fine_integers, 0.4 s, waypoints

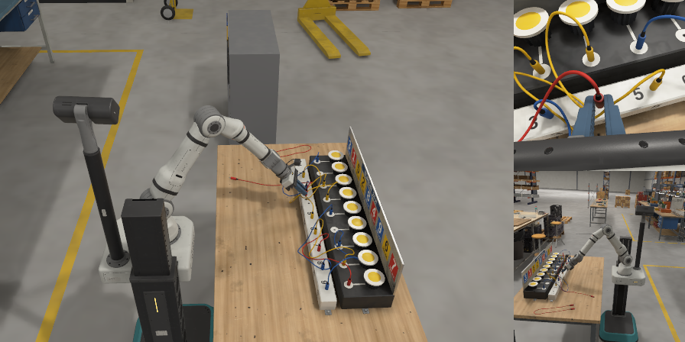R 244 -616 121, -13 -69 -71, -98 18 0, 12. Base. Camera -1344 -327 1480, 79 -4 -62, -4 -100 1
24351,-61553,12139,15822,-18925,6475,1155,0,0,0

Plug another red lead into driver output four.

23575,-63154,9898,15695,-18921,6471,21,7,-1,0
